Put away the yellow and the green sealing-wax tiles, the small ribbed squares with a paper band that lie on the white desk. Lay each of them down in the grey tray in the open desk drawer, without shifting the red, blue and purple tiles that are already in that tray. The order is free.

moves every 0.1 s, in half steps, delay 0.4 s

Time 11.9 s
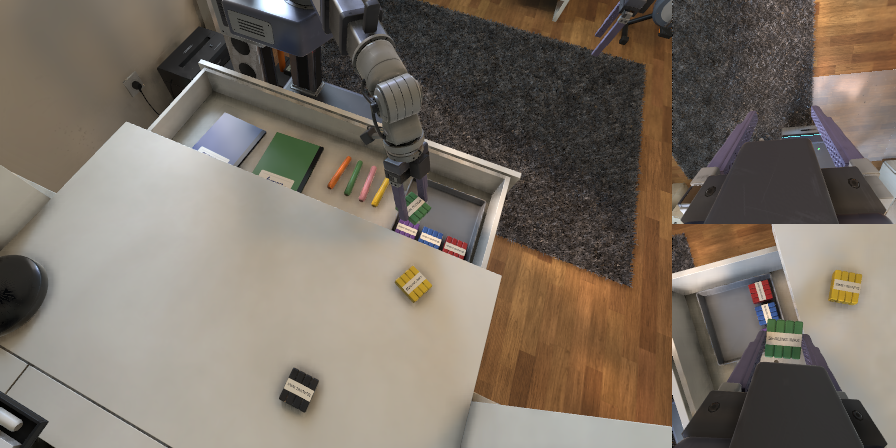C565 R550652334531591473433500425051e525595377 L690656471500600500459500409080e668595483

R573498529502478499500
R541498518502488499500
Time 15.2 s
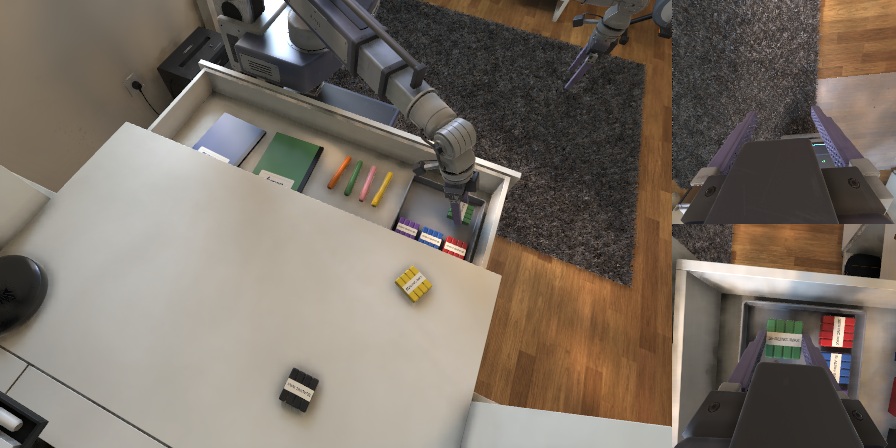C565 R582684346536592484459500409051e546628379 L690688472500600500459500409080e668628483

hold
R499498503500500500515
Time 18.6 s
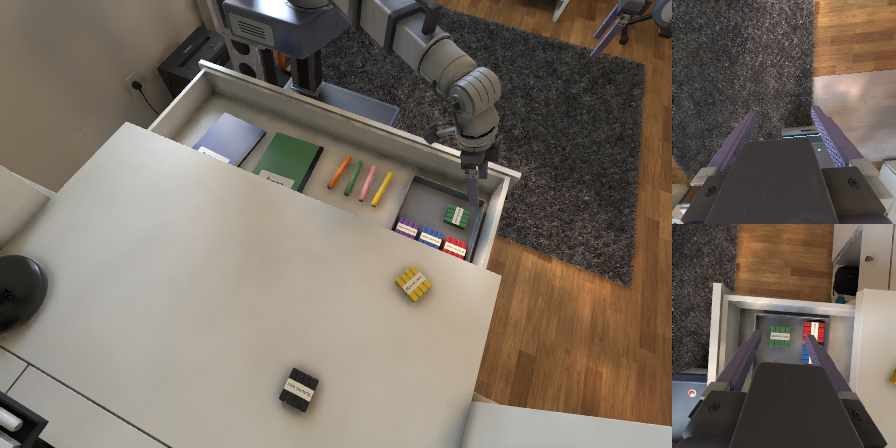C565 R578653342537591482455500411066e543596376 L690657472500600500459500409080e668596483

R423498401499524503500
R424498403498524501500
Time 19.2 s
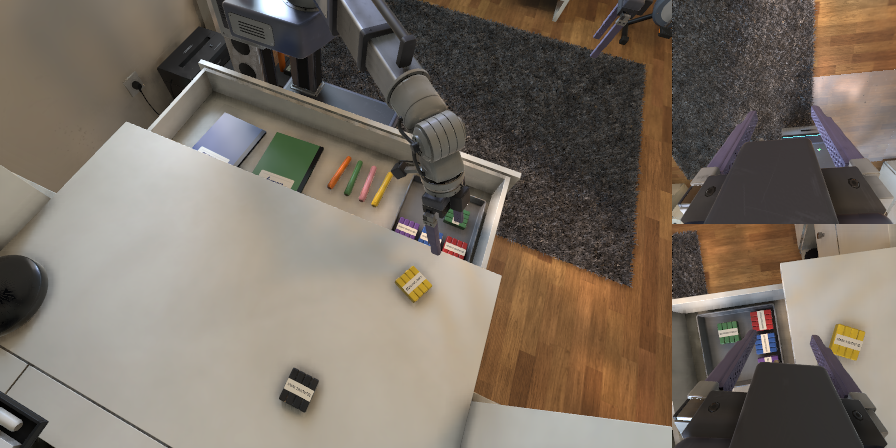C565 R556654313531591474435500424080e529596354 L690657472500600500459500409080e668596483

R476496470
hold
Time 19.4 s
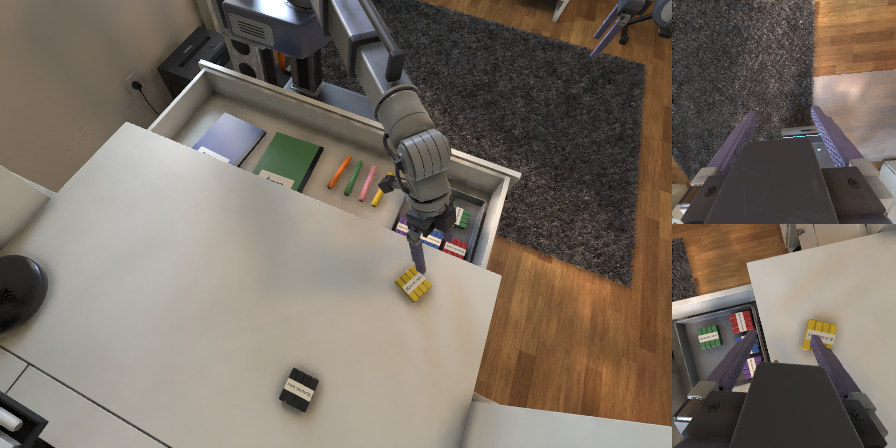C565 R549654303529592472429501429080e524596346 L690657472500600500459500409080e668596483

hold
hold
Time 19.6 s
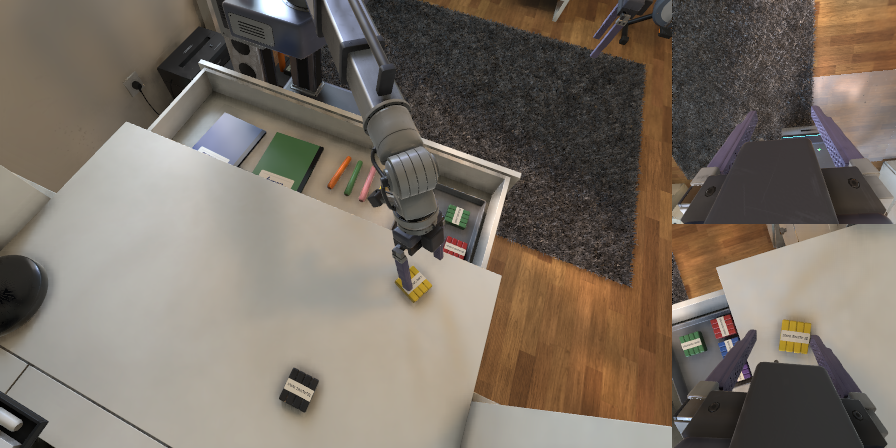C565 R544654296527592470425500433080e521596341 L690657472500600500459500409080e668596483

R501500502 L500514500
R501514502e496520489 L500528500e495520487
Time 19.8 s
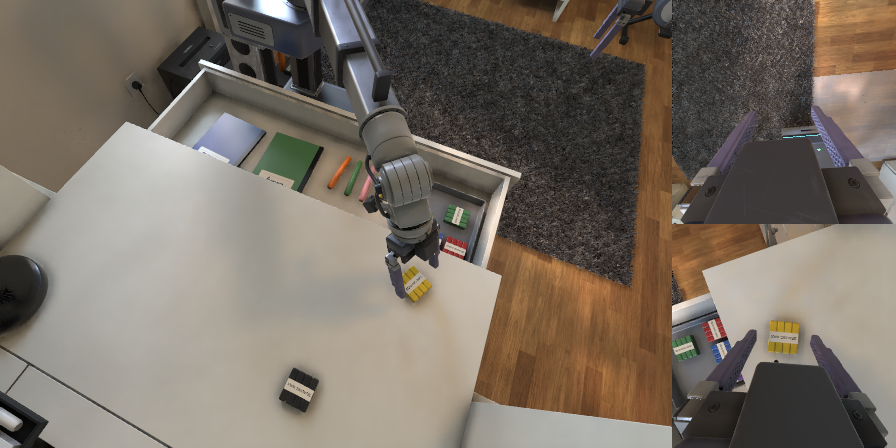C565 R543654295527592470425500434080e520596339 L690657472500600500459500409080e668596483

R501530502e496536489 L501544502e496536489
R501538502e495544487 L501554502e494544490
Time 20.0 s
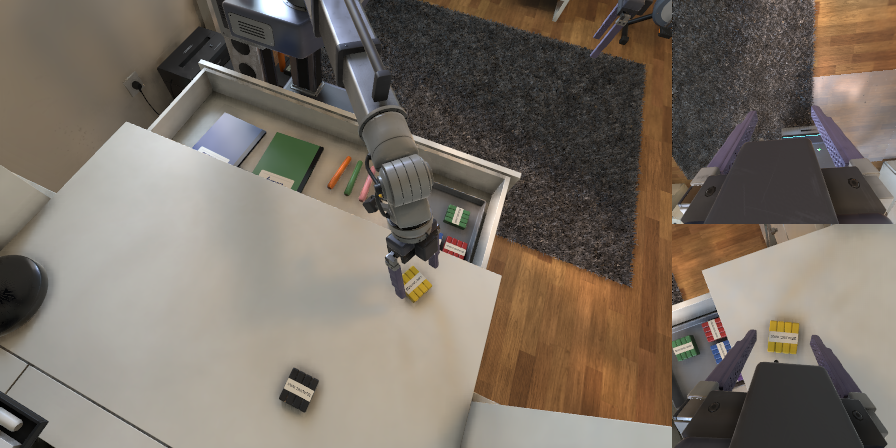C565 R543654295527592470425500434080e520596340 L690657472500600500459500409080e668596483

R501534502e495540487 L501548502e494540490
R498518501e495524487 L499532503e494524490
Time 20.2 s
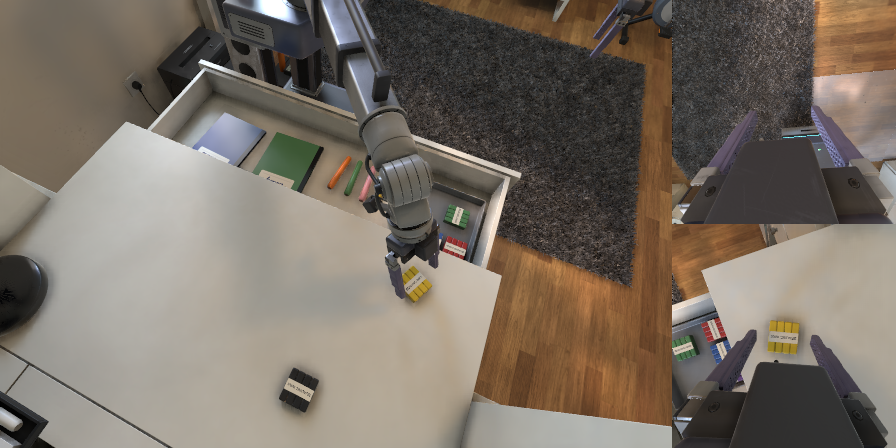C565 R543655295527592470425500434080e520597340 L690659471500600500459500409080e668597483

hold
hold
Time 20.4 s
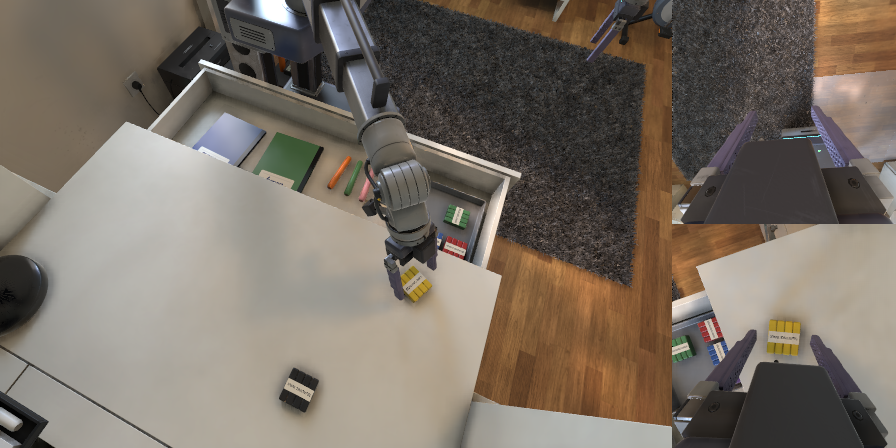C565 R543659295527591470425500434080e520602340 L690663471500600500459500409080e668602483

R501494502 L500508500
hold
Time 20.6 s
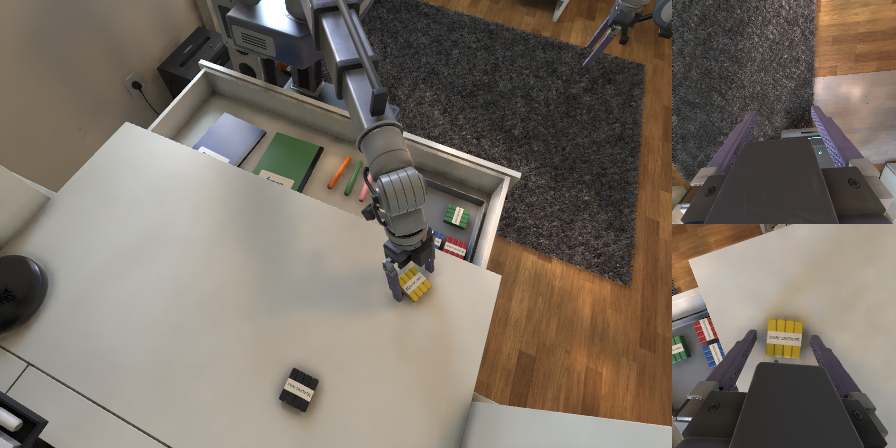C565 R543662295527591470425500434080e520605340 L690666471500600500459500409080e668605483

hold
R501496502500502500462
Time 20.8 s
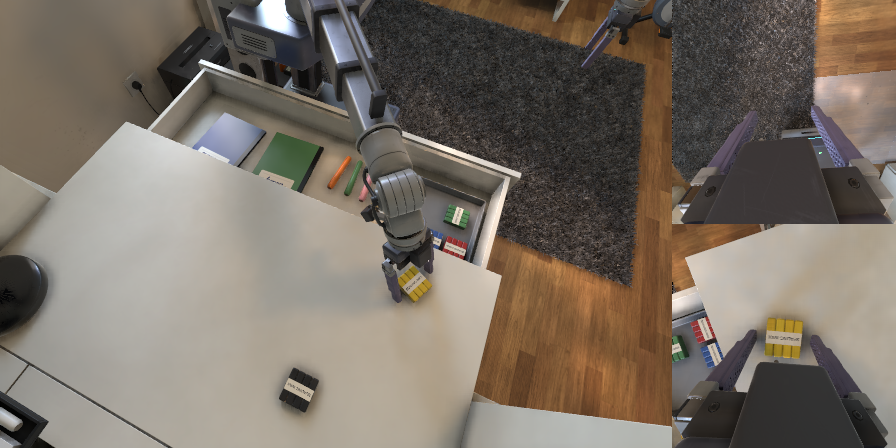C565 R543662295527591470425500434080e520605340 L690666472500600500459500409080e668605483

hold
hold
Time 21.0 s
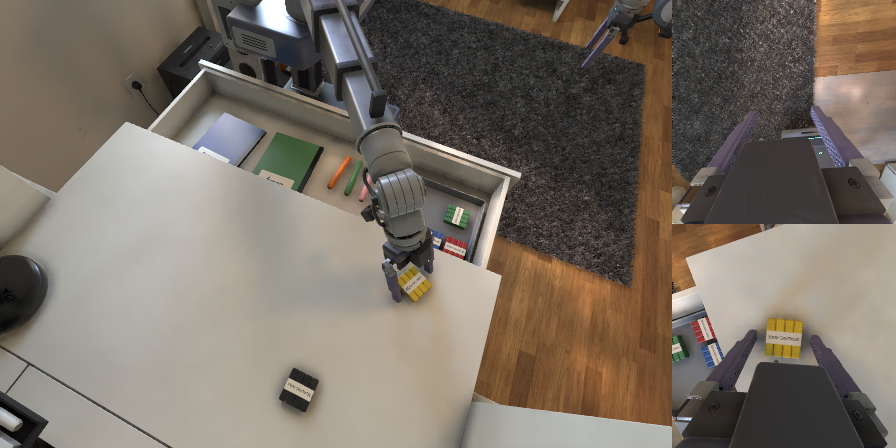C565 R543662295527591470425500434080e520604340 L690666471500600500459500409080e668604483

hold
hold
hold
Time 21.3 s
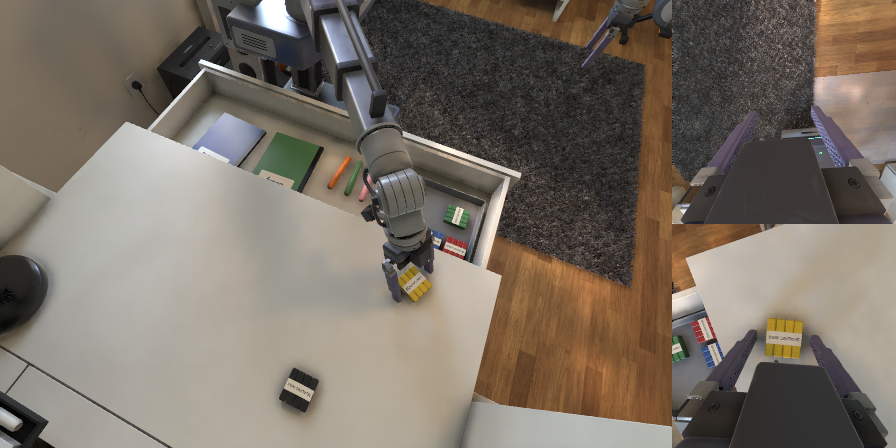C565 R543662295526592470424500435080e520604340 L690666471500600500459500409080e668604483

hold
hold
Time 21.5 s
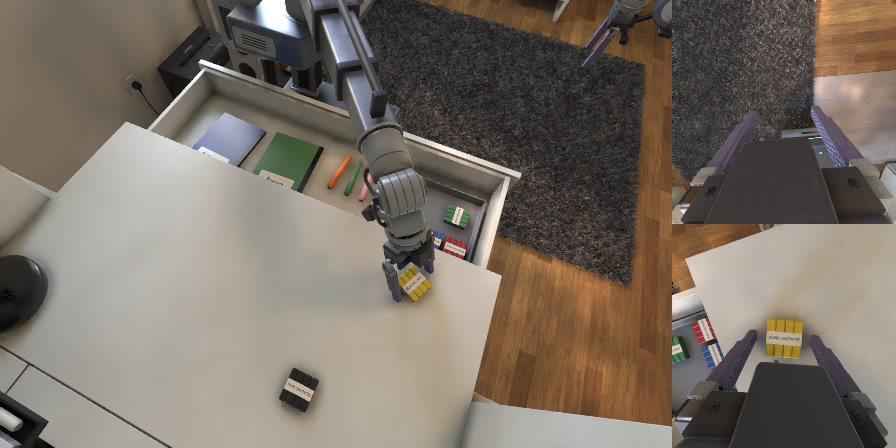C565 R543662295526592470424500435078e520604340 L690666471500600500459500409080e668604483

hold
hold
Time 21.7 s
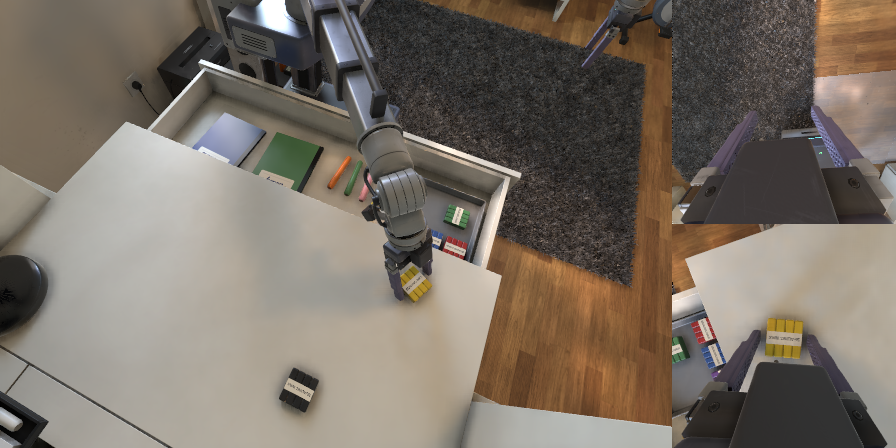C565 R543662295526592470424500435060e520604340 L690666471500600500459500409080e668604483

hold
hold
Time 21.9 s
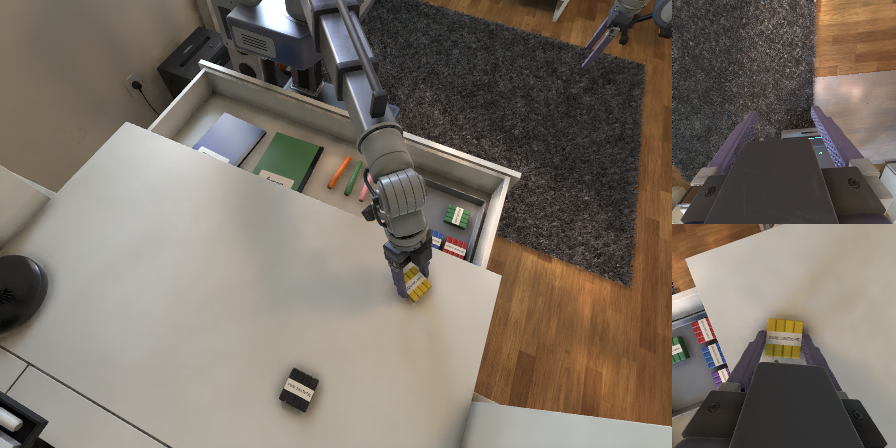C565 R543662295526592470424500435051e520604340 L690666471500600500459500409080e668604483

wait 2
R501490502 L501504502
R501476502e497482490 L501492502e496482489
R501460502e497466490 L501474502e496466489
R501448502e497456490 L499462503e494456490
R501448502e496454489 L499462503e494454490
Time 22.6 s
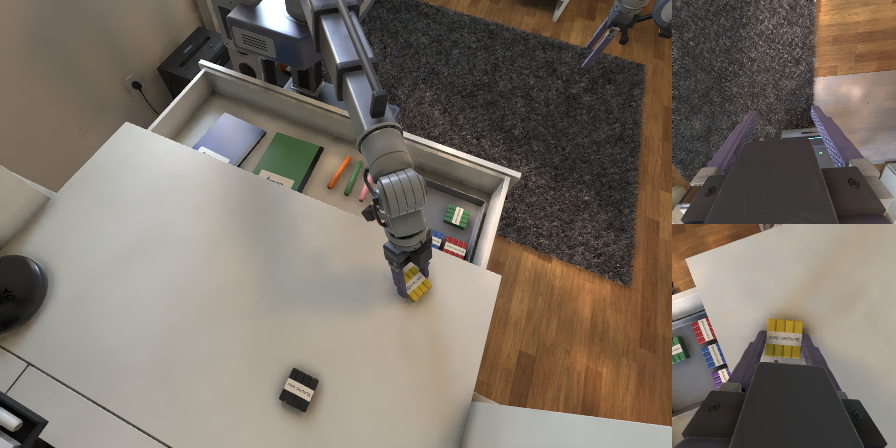C565 R543662295526592470424500435051e520604340 L690666471500600500459500409080e668604483

R501460502e496466489 L499476503e494466490
L501494502
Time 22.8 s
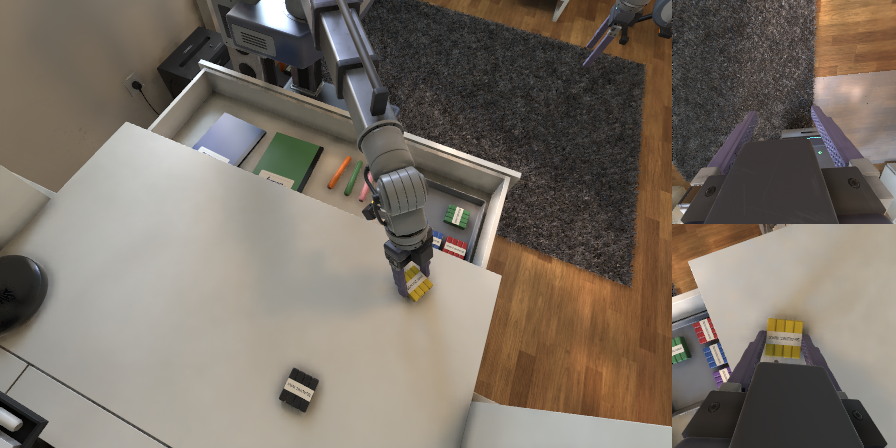C565 R543659295526591469424500435051e521601340 L690663471500600500459500409080e668601483

hold
hold
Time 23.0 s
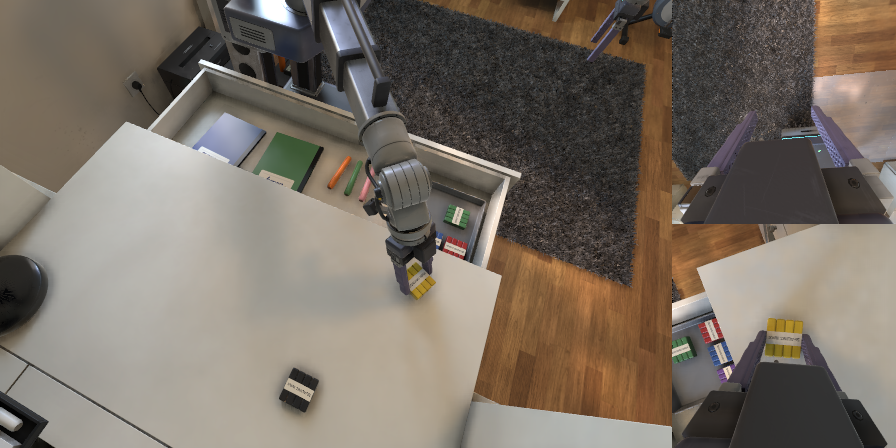C565 R543654295526592469424500435051e521596340 L690658471500600500459500409080e668596483

hold
R508494530500496500500
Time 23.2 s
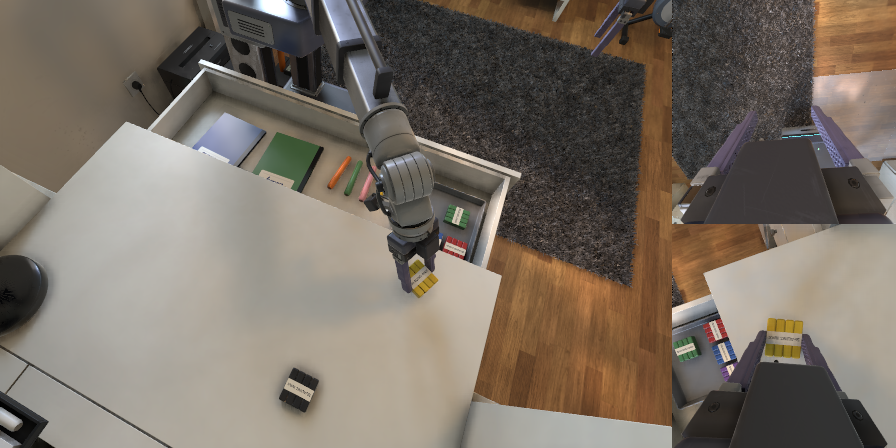C565 R543652295526591469424500435051e521594340 L690656472500600500459500409080e668594483

R519494561500488500500
R532494593498482501500
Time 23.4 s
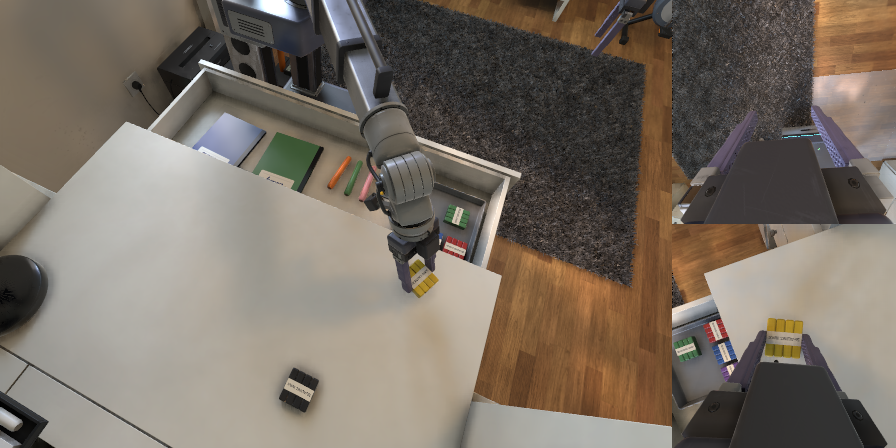C565 R543652295527591469424500435051e521595340 L690656471500600500459500409080e668595483

R538494608498478501500
R540496618500476500500
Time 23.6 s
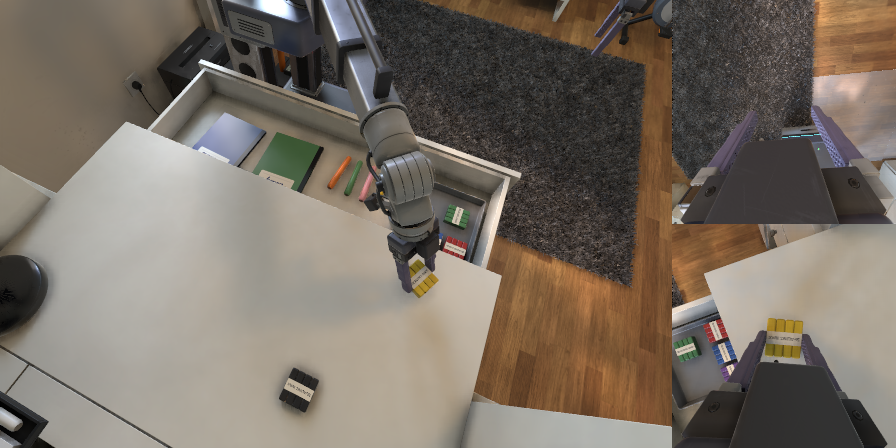C565 R543652296527591470425500434051e521595341 L690656471500600500459500409080e668595483

R541496620502474499500
R541496620502474499500
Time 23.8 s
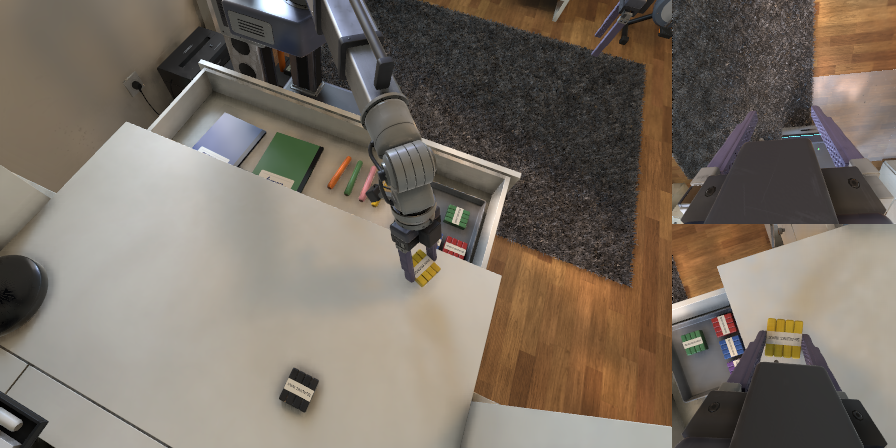C565 R546652304528591471428500430051e522595348 L690656472500600500459500409080e668595483

R542498619500474500500
R542498619501474502500
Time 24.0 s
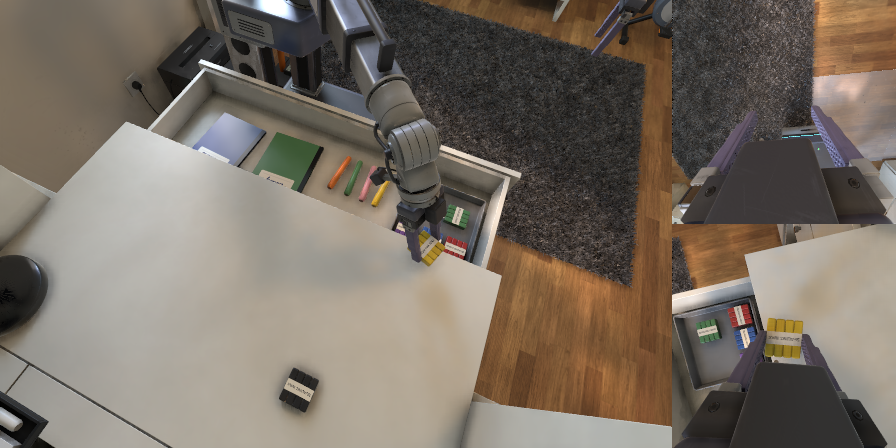C565 R550652316530591473434499425051e524595359 L690656472500600500459500409080e668595483

R539498614500476500500
R531498596500480500500
